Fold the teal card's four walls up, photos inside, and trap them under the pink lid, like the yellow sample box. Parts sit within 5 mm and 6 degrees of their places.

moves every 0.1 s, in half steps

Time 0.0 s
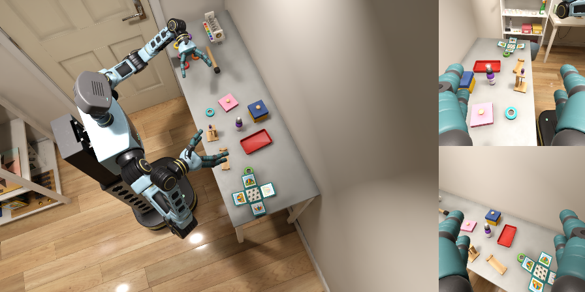C567 R468760355567536565571496429112t519434631i519566631m481566631r481434631e434812295 L446796470539534415409500458112t519566631i519434631m481434631r481566631e363820501

R496498500 L498500500
B500498500
B501491499
R498500498 L498498498 B502482499
B503473499
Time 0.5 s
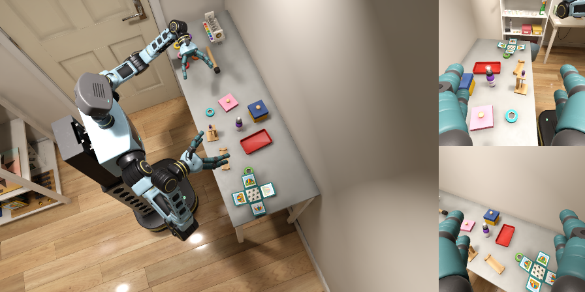C567 R469759353567537564570495429112t519434631i519566631m481566631r481434631e436811291 L448796467539534414409500459112t519566631i519434631m481434631r481566631e365820498

B504466498
B504458497
R500500496 B505452497
B505446497
B506442497
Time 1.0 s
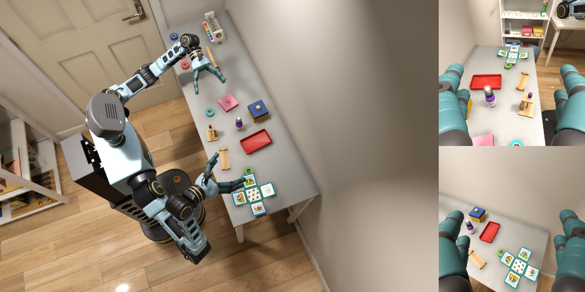C567 R484760329568537564570496428112t519434631i519566631m481566631r481434631e448811270 L464796443538534414409500460112t519566631i519434631m481434631r481566631e380820478

B506439496
B506437496
B506435496
B507435497
B507437497
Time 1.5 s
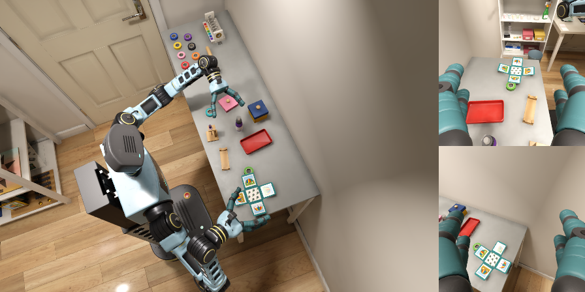C567 R501760300569536563569496428112t519434631i519566631m481566631r481434631e465811240 L482796414537534414408500461112t519566631i519434631m481434631r481566631e400820448

B506441496
B505445496
B505449497
B505455498
B504462498
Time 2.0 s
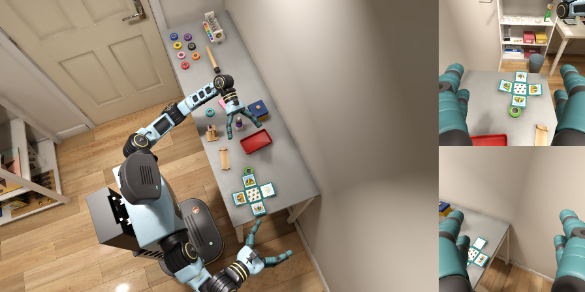C567 R517760271569536562568496427112t519434631i519566631m481566631r481434631e480811213 L500796385536535413408500462112t519566631i519434631m481434631r481566631e417820423

B503470498
B502478499
B502487499
hold
hold
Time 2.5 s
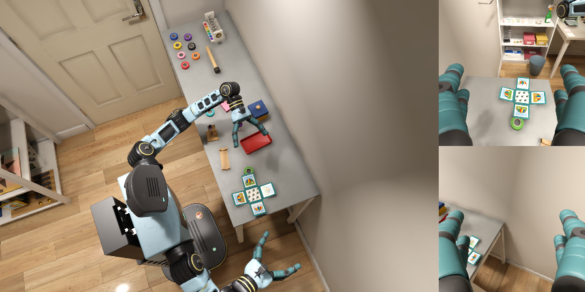C567 R521760263570536562568496426112t519434631i519566631m481566631r481434631e485811204 L505796378535534413407500462112t519566631i519434631m481434631r481566631e423820414

hold
hold
hold
hold
hold
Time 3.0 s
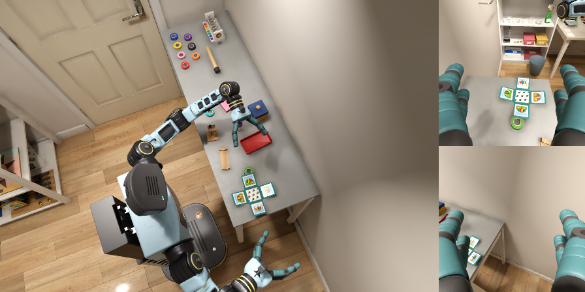C567 R521760264570536562568496426112t519434631i519566631m481566631r481434631e485811204 L504796378535534413407500462112t519566631i519434631m481434631r481566631e423820414

hold
Lt500499500i500502500m500502500r500498500
Lt500493500i500501499m500503500
Li500501499m500515504r500485504
Lt500492500i500503500m500517505r500483505
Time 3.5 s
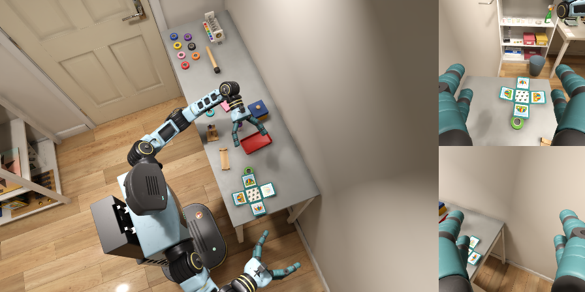C567 R521760264570536562568496426112t519434631i519566631m481566631r481434631e485811204 L504796379535534413407500462109t519560631i519435631m481438632r481562632e423820414

Lt500494500i500505501m500517504r500483504
Li500505501m500517503r500483503
Li500505500m500517501r500483501
Li500504500m500517501r500483501
Li500504500m500515500r500485500
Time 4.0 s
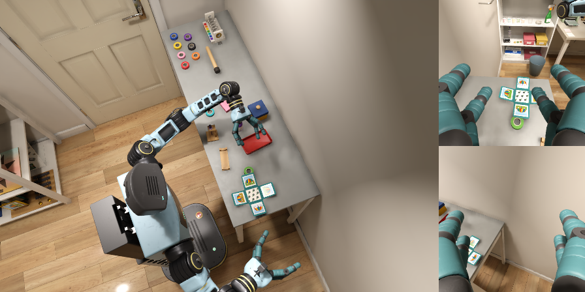C567 R521760264570536562568496426112t519434631i519566631m481566631r481434631e485811204 L504796379535534413407500462096t519554631i519442631m481467637r481534637e423820414

Li500504500m500512499r500488499
Lm500508498r500492498
Lm500506498r500494498
Lm500505498r500495498
Lm500505498r500494498
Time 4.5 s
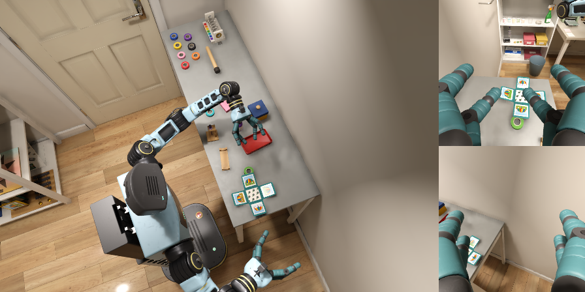C567 R521760264570536562568496426112t519434631i519566631m481566631r481434631e485811204 L504796379535534413407500462093t519554631i519446631m481478634r481522634e423820414

Lm500505498r500495498
Lm500505497r500495497
Lm500504498r500496498
L494498500m500503498r500497498
hold
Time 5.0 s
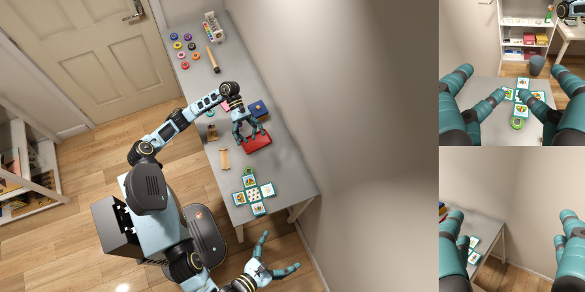C567 R521760264570536562568496426112t519434631i519566631m481566631r481434631e485811204 L504796379535534413407500462093t519554631i519446631m481484631r481516631e423820414

hold
hold
hold
R499532514496488500500t500512500i500488500m500488500r500512500 L491520488502500502500
R500564530494476502500 L485540479506498502500
R499598544490464503500t500511500i500489500m500489500r500511500 L480560469508498504500
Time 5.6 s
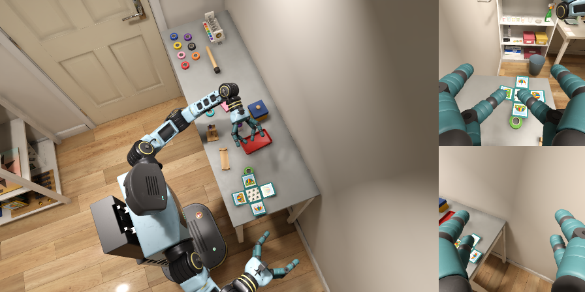C567 R521762265568537564570495429103t519441632i519560632m481560632r481440632e485816207 L503798378535535413407499462093t519554631i519446631m481485631r481515631e421822414

R499614552488458505500t500510499i500490499m500490499r500510499 L476568465510496503500
R499624556488454505500t500511500i500490500m500490500r500510500 L474574461510496505500
R499626558488452505500t500511500i500489500m500489500r500511500 L472578460512496505500
R499626558488452505500t500512500i500489500m500489500r500511500 L471580458512498505500
R500626560486452505500t500511500i500489500m500489500r500511500 L471582458512498505500
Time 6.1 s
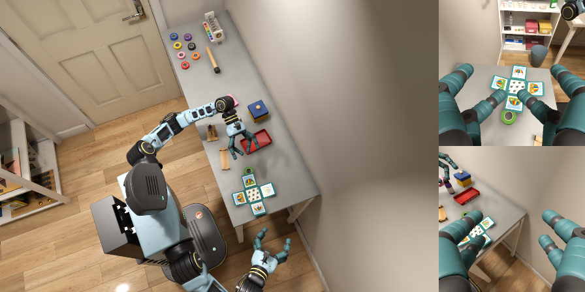C567 R521789278542545579590493457067t519460631i519543631m481543631r481457631e477836217 L499814369537543418409500459093t519554631i519446631m481485631r481515631e412829413

R500628560486452503500t500512500i500489500m500489500r500511500 L471582458512498505500
R500628560486452503500t500512500i500488500m500488500r500512500 L471582458512498505500
R499628558488452503500t500512500i500488500m500488500r500512500e469528522 L471580458512496505500
R499626558488452505500t500513500i500488500m500488500r500512500e483520519 L471580458512496505500
R500628560486452505500t500506500i500487500m500487500r500513500e495514518 L473582457512496505500
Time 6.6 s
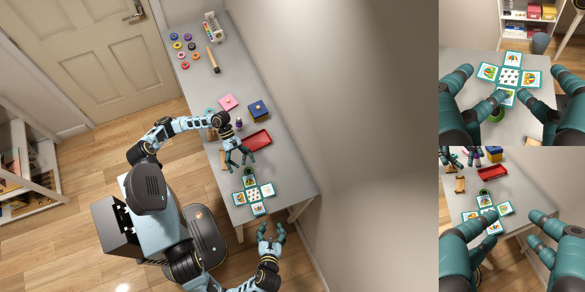C567 R521813289515552584599492487035t519476631i519528632m481528632r481472632e469844222 L494830362537551422410500457093t519554631i519446631m481485631r481515631e403833412

R502628560486452505500t500506500i500494500m500494500r500506500e507506518 L473582457512496507500
R502628560486452503500i500494500m500494500r500506500e517502521 L473582457512496507500
R502628560486454503500t500504499i500495498m500495498r500505498e526500527 L471580458512496505500
R502626560486454503500t500508497i500487496m500487496r500513496e534498534 L474576459510498505500
R501624558486454503500t500501500i500498500m500498500r500502500e541498542 L474570463510498505500
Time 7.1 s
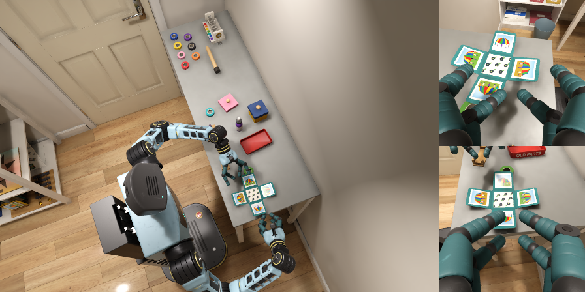C567 R521840302484559579597496522015t519485631i519516631m481516631r481484631e472845227 L489847353537559428411500454093t519554631i519446631m481485631r481515631e397837409

R501610552488458503500t500498501 L478562467510498503500
R501592544490466501500 L480554473508498504500
R500558528492478500500 L487534481
hold
hold
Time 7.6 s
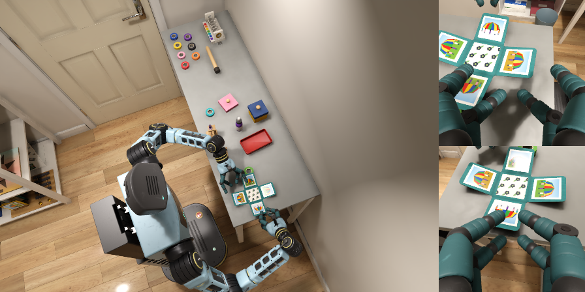C567 R521860311464564568588500547014t519485631i519515631m481515631r481485631e478844234 L485859347536564432412500453093t519554631i519446631m481485631r481515631e394839407

hold
L498500500
L498500500
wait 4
L503518488
L507536476
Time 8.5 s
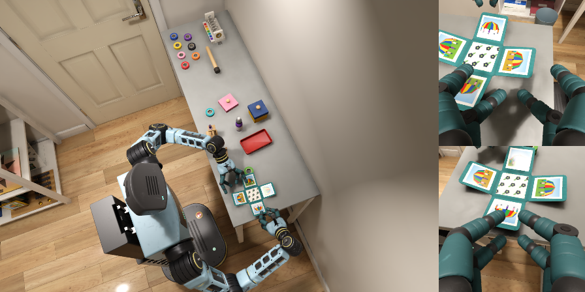C567 R521860311464564568588500547014t519485631i519515631m481515631r481485631e478844234 L485860347536564432412500453093t519554631i519446631m481485631r481515631e394839407

L509536453
L508522439e520526467
R500498498 L506508438e522524467
L503500446
L498490468
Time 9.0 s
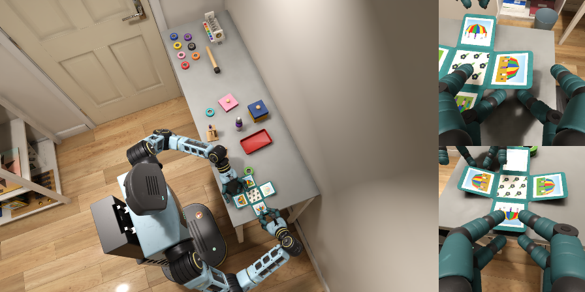C567 R521860311464564568588500547014t519485631i519515631m481515631r481485631e478844234 L487865336536564432412500453093t519554631i519446631m481485631r481515631e398844401

L499482490
L519480509
L541484518
L567488522
L580490525
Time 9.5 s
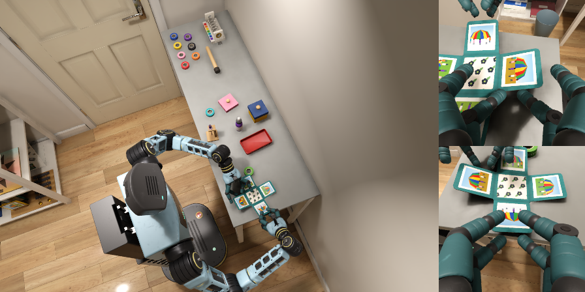C567 R521860311464564568588500547014t519485631i519515631m481515631r481485631e478844234 L491862336536564432412500453093t519554631i519446631m481485631r481515631e404843400

L578490523
L563490520
R498498498 L539492512
hold
L504498502
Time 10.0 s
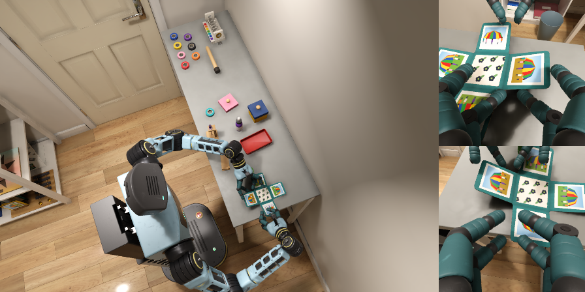C567 R521860311464564568588500547014t519485631i519515631m481515631r481485631e478844234 L505860340535564432411499454093t519554631i519446631m481485631r481515631e414842399

hold
hold
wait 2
R502496492 L492508502
R505492484500502498500 L486516507
R511494481500506498500 L483516511
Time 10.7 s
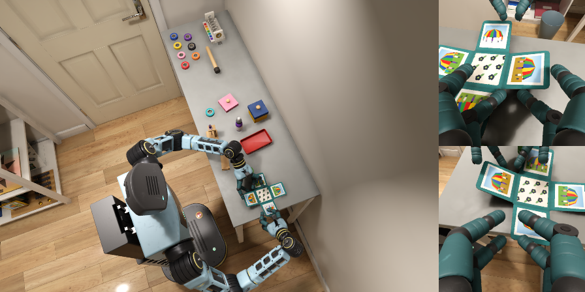C567 R522860310464564568588500547014t519485631i519515631m481515631r481485631e478844233 L505861340536564432412500453093t519554631i519446631m481485631r481515631e413842399

R517496489500512500500 L485508513e486506501
R520500497500516500500 L499488512502506500500
R522504503500518500500 L519470511502512500500
R520504507500516500500 L551470507502520500500
R518504507500516500500 L572484502500522500500
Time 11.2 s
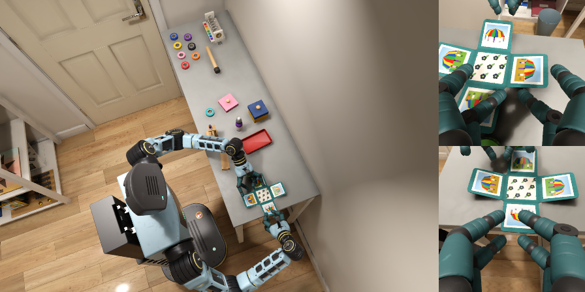C567 R526860309471564571593500538014t519485631i519515631m481515631r481485631e478844233 L506859343532565431409500458093t519554631i519446631m481485631r481515631e416841399

R514504507500512498500 L574500496500520500500
R510502503500510498500 L560510490500516500500
R504500502 L535510490
L516506493
hold
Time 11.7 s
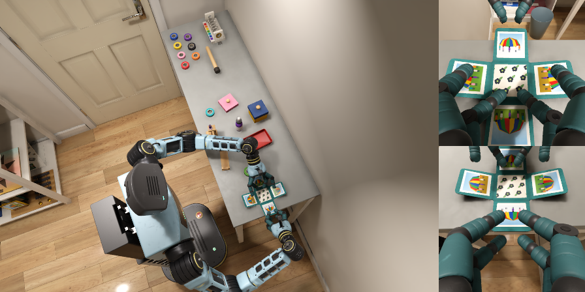C567 R529861310476565573595500532014t519485631i519515631m481515631r481485631e477844233 L518860342524564427405499468093t519554631i519446631m481485631r481515631e429836394

hold
hold
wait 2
R496512502 L500516496
R496524504500502500500 L502530492
R496528508 L502532492
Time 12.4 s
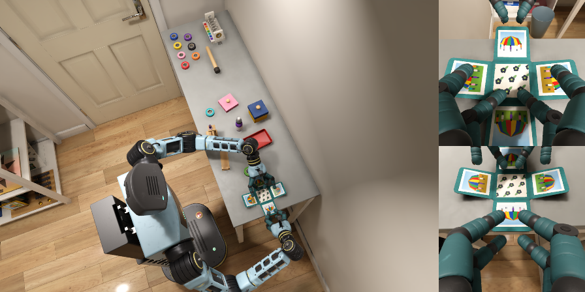C567 R529862310476565573595499532014t519485631i519515631m481515631r481485631e477845233 L518863341524565428405500468093t519554631i519446631m481485631r481515631e430837393

R495520510e493508512 L500522494
R493510516500500500500 L498512498
R491502521
R489492525
R489482525 Lm500499501r500501501
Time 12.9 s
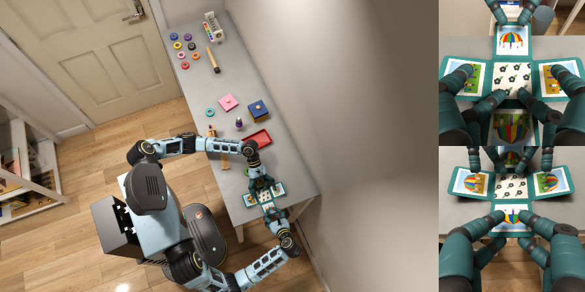C567 R527865313476564573595500531014t519485631i519515631m481515631r481485631e476846235 L518865340524564428405500468093t519554631i519446631m481485631r481515631e430837393

R490466529 Lr500502501
R488454533
R486448541 Lr500503501
R483454549 Lm500498501
R479464559e512502537
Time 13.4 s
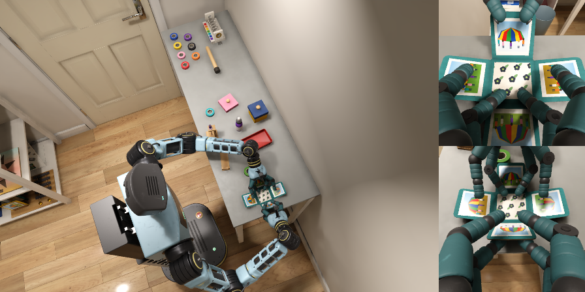C567 R525857321476565572595500531014t519485631i519515631m481515631r481485631e479845238 L519865340525564428405500468093t519554631i519446631m481485631r481515631e430837393

R478478563
R478494565
R480508561
R481522551
R484530539
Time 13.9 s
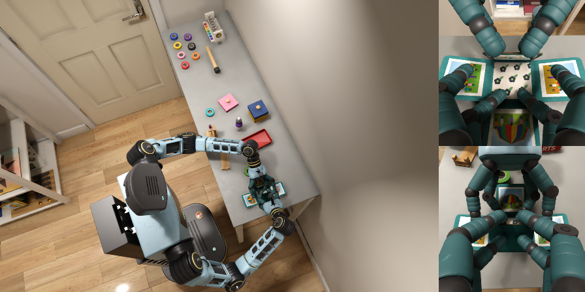C567 R521856333476565572595500531014t519485631i519515631m481515631r481485631e480846246 L519865341525564428405500468093t519554631i519446631m481485631r481515631e430837393

R489534525
R495532512 L496500502
R496524504 L493486516
R498516502 L492470537
R498514500 L510454568506500502500m500500499r500499499
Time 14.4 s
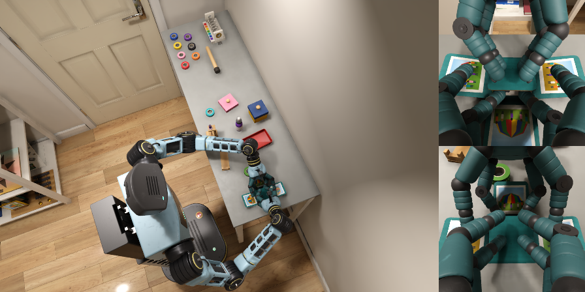C567 R520861336476564573595500531014t519485631i519515631m481515631r481485631e478847247 L518864342524565428405500468093t519554631i519446631m481484632r481517632e429837394

R498514496e492504504 L529452590514502503500m500501499r500498499
R500516494 L526466601518502505500
R500516494 L508486596520500507500
L492508577516500505500
R498508496 L487524555e493498510
